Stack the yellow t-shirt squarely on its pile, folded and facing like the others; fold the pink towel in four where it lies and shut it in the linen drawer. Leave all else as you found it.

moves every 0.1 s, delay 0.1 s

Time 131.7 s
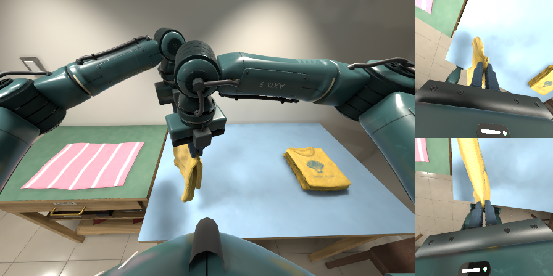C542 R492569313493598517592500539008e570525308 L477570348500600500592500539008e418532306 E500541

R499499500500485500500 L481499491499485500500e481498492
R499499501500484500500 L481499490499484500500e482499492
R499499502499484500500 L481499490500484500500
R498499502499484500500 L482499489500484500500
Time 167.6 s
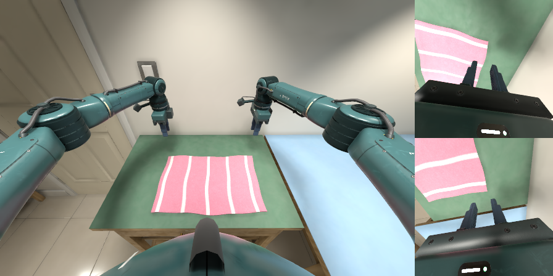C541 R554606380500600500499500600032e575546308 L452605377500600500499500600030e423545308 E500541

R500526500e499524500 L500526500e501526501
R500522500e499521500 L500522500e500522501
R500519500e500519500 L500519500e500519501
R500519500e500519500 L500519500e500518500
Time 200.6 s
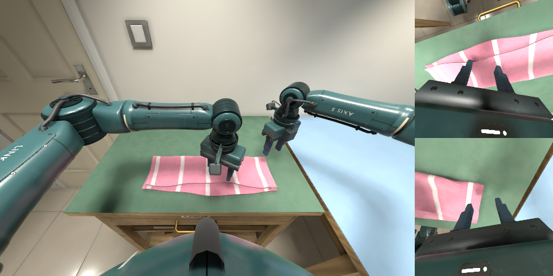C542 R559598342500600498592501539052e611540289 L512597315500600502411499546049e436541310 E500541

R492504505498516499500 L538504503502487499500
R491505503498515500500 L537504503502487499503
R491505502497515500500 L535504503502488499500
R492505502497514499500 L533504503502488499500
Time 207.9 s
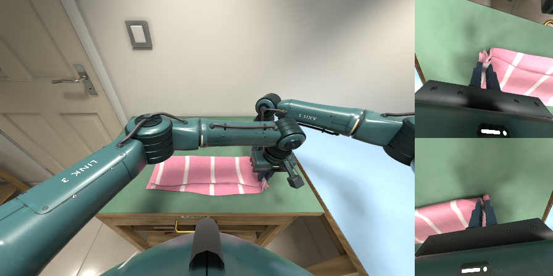C542 R546607344504600491600497501008e598542299 L545606318503600509400503499011e467547306 E500541

R477478500500499496500 L476479499500500497500
R474477500500500497500 L474477499500500497500e467487509
R474477500500500497500 L474478499499500497500
R475478501500500496500 L476478499499500496500
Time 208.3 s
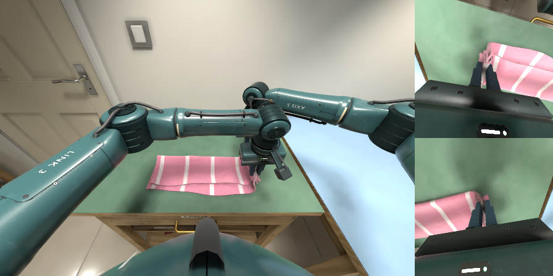C541 R536597344508599491600492502008e590538303 L535596318508599509400508500011e454541309 E500541

R476477501500499495500 L476478500499500496500
R477477500500499495500 L477478499500501495500
R478477500501500495500 L478477499500501495500
R478477500501500494500e472482507 L478476499500501495500
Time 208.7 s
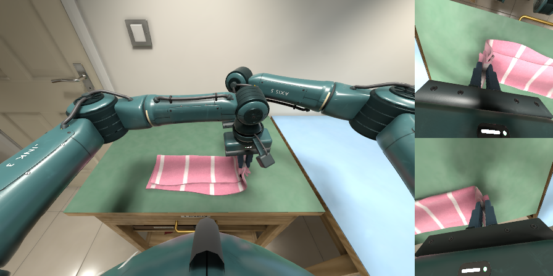C542 R526587344515598491599485502008e579532307 L525587318515598509401515500010e441539310 E500541

R478477500500499494500e470475505 L478478499499501495500
R478479500500499494500e469475503 L478480499499501494500
R478484501500500494500e468479501 L478485500500500494500
R479488501500500495500e469482500 L479488500500500495500
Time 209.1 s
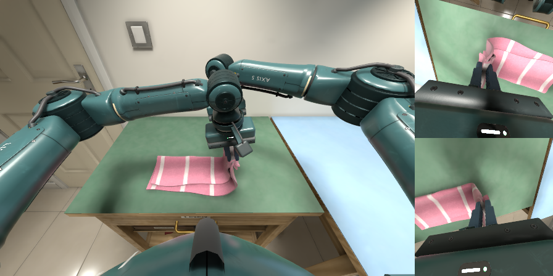C541 R518580344522597491598478503008e570526309 L517580318522597508402522501010e431538309 E500541

R479493500500499495500e468484499 L480493499500501495500
R480498500500499494500e467488498 L481498499499501495500
R481502501501499494500 L481502500499500495500
R482504501501499494500 L481504500500500494500
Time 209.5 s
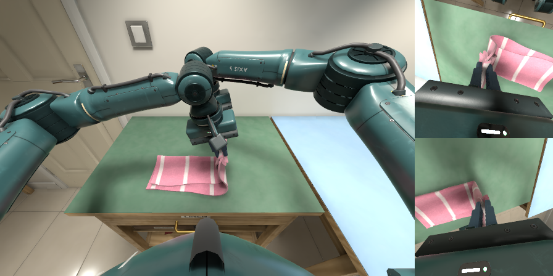C542 R508576344531595491595469504008e553519308 L508576318530595508405530502010e417540306 E500541

R483506500500500494500 L483506499500501494500
R484507500500500494500 L484507500500501495500
R485509501500499495500 L485509500499501495500
R487509501501499496500 L487509500500500496500
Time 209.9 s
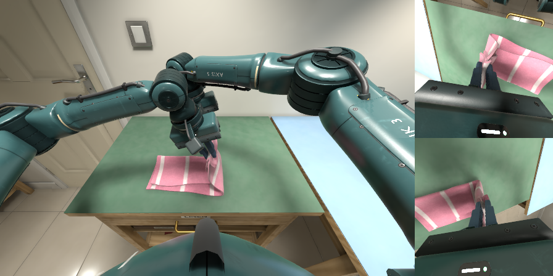C542 R501578344537592491593463504008e544521308 L501578318537593508407537502010e409544302 E500541

R492506500 L492506499500500498500
R498502500500500499500 L497502499
hold
hold
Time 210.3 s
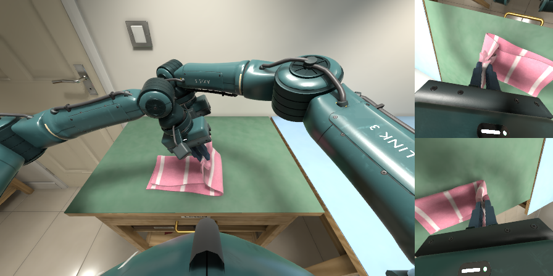C541 R498581344541591492591459504008e538523307 L498581318540591508409540502010e403546299 E500541

hold
hold
hold
hold
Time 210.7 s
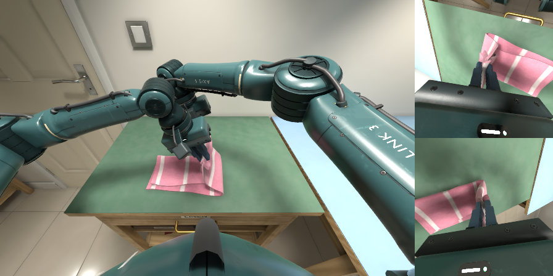C542 R498581344541591492591459504008e538523307 L498581318540591508408540502010e403546299 E500541

hold
hold
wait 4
R501500501 L501500500 B500501500
R502500501 L502500500 B500502500
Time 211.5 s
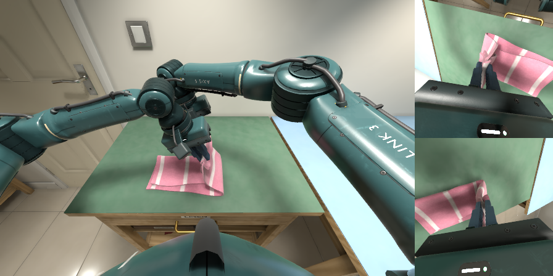C542 R498581344541591492591459504008e538523307 L498581318540591508408540502010e403546299 E500541

R504500501 L504500500 B499504500
R506500501 L505500500 B499505500
R507500501 L507500500 B500506500
R508500501 L508500500 B500507500
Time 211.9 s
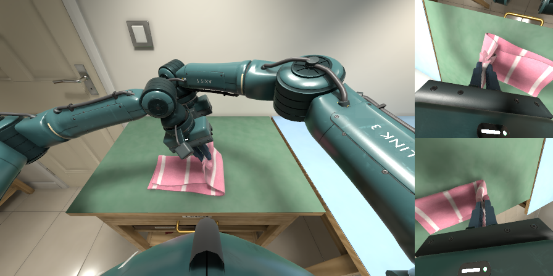C542 R499581344541591492591459504008e539523307 L499581318540591508408540502010e405546300 E500541

R509500501 L509500500 B500509500
R510499501 L510500500 B499510500
R511499501 L511500500 B499511501
R514500501 L512500501 B499512501
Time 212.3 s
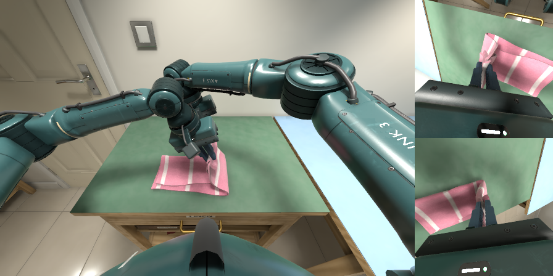C542 R503581344541591492591460504008e544522308 L503581318540591508408540502010e409546302 E500541

R514500501 L513500501 B500513500
R514500502 L514500501 B499514500
R515500502 L515500500 B499515500
R516499501 L515500500 B499516500
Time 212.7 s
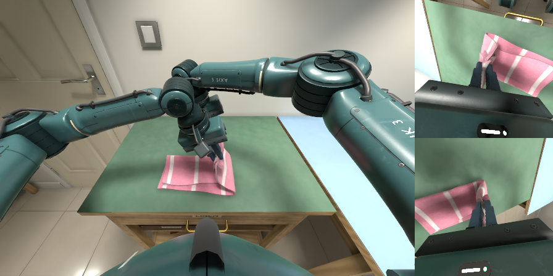C542 R508581344541591492591460504008e549522308 L508581319540591508408540502010e413546304 E500541

R516499501 L516500500 B499517500
R516500501 L517500501 B499517501
R517500501 L517499500 B499517501
R518500501 L518499501 B499517500
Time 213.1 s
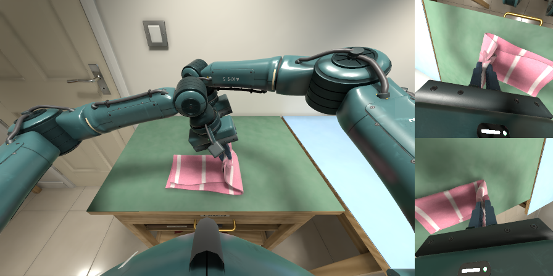C541 R516581345541591492591459504008e556520309 L516581319540591508408540502010e420546307 E500541

R517500502 L518500501 B499517500
R517499501 L517500501 B499517500
R517499501 L517500501 B499518501
R518500501 L517500500 B499518500
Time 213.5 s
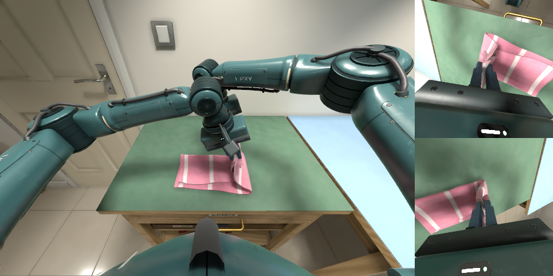C542 R522581345541591492591460504008e562520308 L522581320540591508408540502010e426546308 E500541

R517500502 L517500501e516496503 B499517500
R517500502 L517500501e514496502 B499516500
R516500501 L516499501e515497502 B499516501
R515500501 L516499500e513499501 B500516501
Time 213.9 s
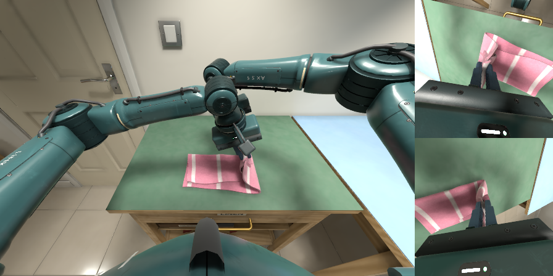C542 R529581346541591492591460504008e568519308 L529581320540591508408540502010e433545309 E500541

R514500501 L515500500e513501501 B500515500
R514499501 L514500501e513498501 B499514500
R513501500 L513501500 B499513500
R512499501 L512499500 B499512500
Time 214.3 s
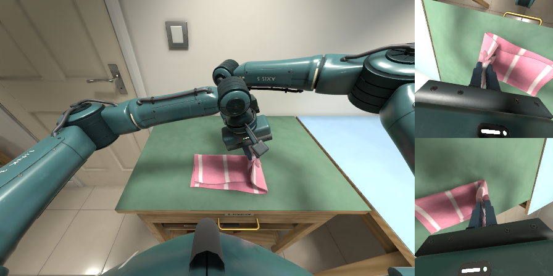C542 R535581346541591492591460505008e573519306 L535581320540591508408540502010e439544310 E500541

R510500501 L511500500 B499511500
R510500501 L510500500 B499510500
R509500501 L509500500 B500509501
R507500501 L507500501 B500508501
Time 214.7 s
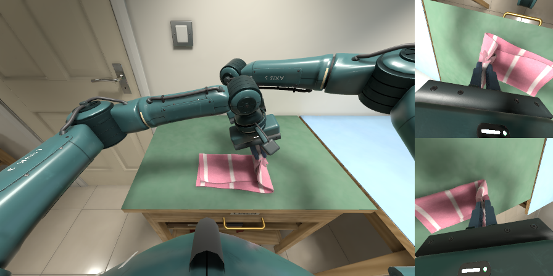C542 R540581346541591492591460504008e576519306 L540581321540591508408540502010e444544310 E500541

R506500501 L506500500 B500506500
R505500500 L505500500 B500505500
R504500500 B500503500
R502500501 L502500500 B500502500
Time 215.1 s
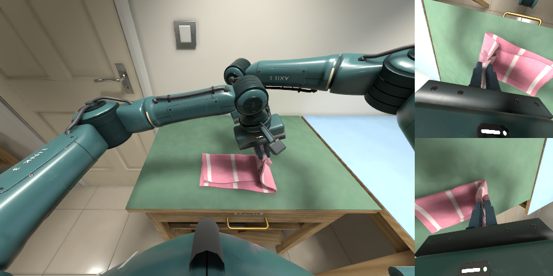C541 R542581347541591492591460504008e578519305 L542581321540591508408540502010e446543310 E500541

hold
hold
hold
R500500500 L500500500
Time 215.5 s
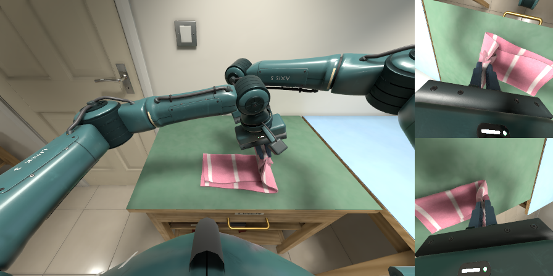C542 R543581347541591492591459505008e579519305 L543581321540591508408540502010e447543310 E500541

hold
hold
hold
hold
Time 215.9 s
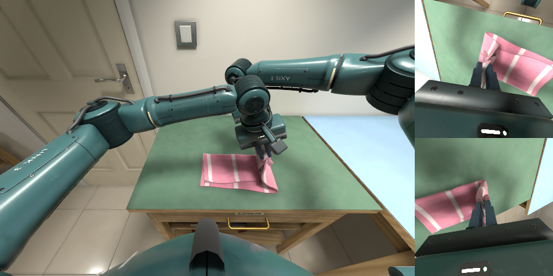C542 R543581347541591492591459504008e579519305 L543581321540591508408540502010e447543310 E500541

R494504500500500499500 L494504500500500499500
R488507500500500498500 L488507500500500498500
R484510500 L484510500500501498500
R483510500500500497500 L483511500500501497500
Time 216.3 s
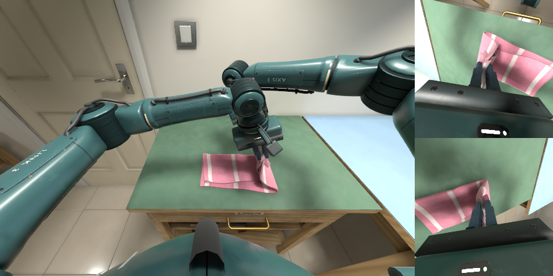C541 R540582347542591492591459504008e576519306 L540582321541591508409541502010e444545310 E500541

R483512500500500497500 L483512500500500497500
R481512500500499497500 L481513500500500497500
R481513500501499497500 L481513501500501497500
R481513500501500496500 L481513501500501497500
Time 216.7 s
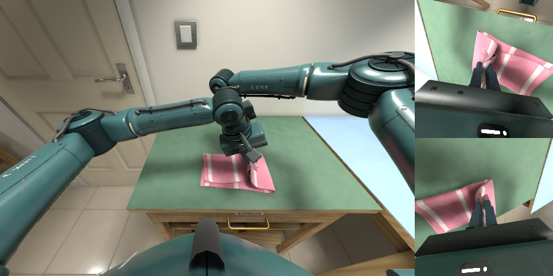C542 R533587346545589491589455505008e569522308 L533587321545589508411545503010e435550309 E500541

R481514500501500496500 L481513500500501497500
R481514500500500496500 L481514500499501497500
R481514500500500497500 L482514500500500497500
R482514500500500497500 L483514500500500497500
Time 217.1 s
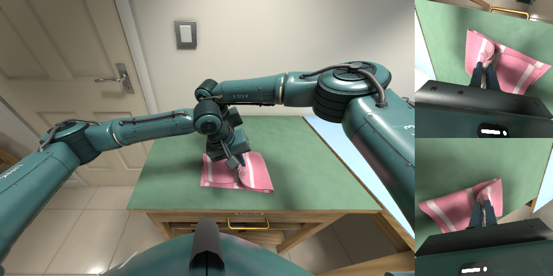C542 R525593346550587492587451505008e559526310 L525593321549587507413549504010e424555306 E500541

R483514500 L483514500500500497500
R484514500500499498500 L483514501e479507491
R485513500501499497500 L484514501500500498500e481506491
R485513500 L485513500500501498500e483506491
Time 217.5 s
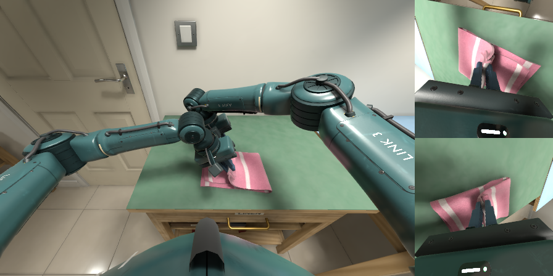C542 R518599346552585492585448505008e549531310 L518599321552585508415552504010e416559303 E500541

R486512500500500498500 L486513500500501498500
R488512500500500498500 L488512500500500498500
R489511500500500498500 L489511500500500498500
R489511500500499498500 L489510500500500498500
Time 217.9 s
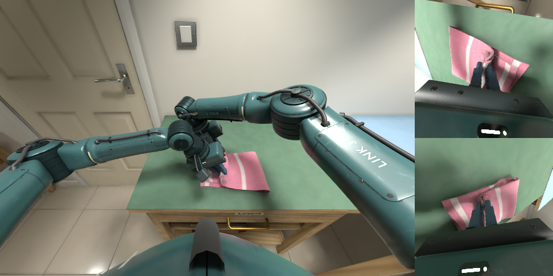C542 R512604346555583493583445505008e541536309 L512604321555583507417555505010e409562299 E500541

R491509501500499498500 L491508500
R493508500 L493507500500500499500
R496504500500500499500 L496505500500500499500
hold
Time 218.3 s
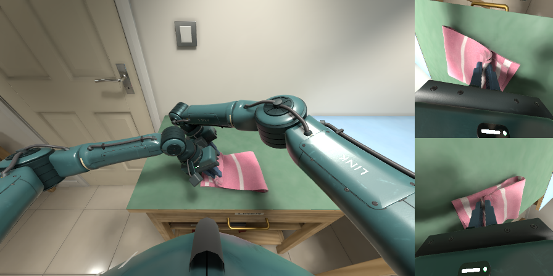C542 R508608346557582493582443505008e534541307 L508608321557582507418557505010e405565295 E500541

hold
hold
R499501501 L498500500
R497501501 L497500500500500501500
R496501501500500501500 L496500500
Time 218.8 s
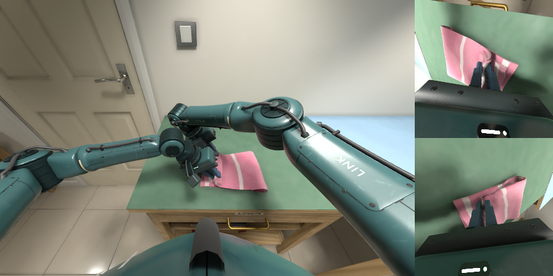C541 R508608346558581493582443505008e533541307 L508609321557582507418557505010e404565295 E500541

R496500501 L496500500500500502500
R497500501501500502500
R498500501501500502505 L498500499499500502510
L499500499499500502503
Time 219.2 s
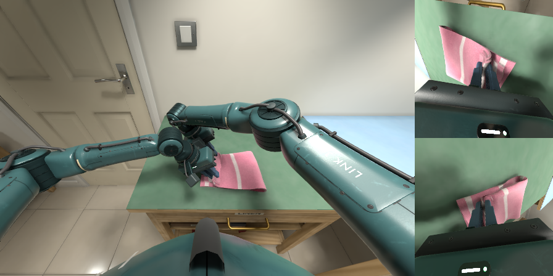C541 R506608347556583493583444505008e533541307 L507608321556583507417556505010e404564295 E500541

R500499500500500501510 L499499500500500502510
R500498500500501502500 L500498501
R500497500500501502506 L500497500500500502510
R499499500500500504500 L499498500500500504500
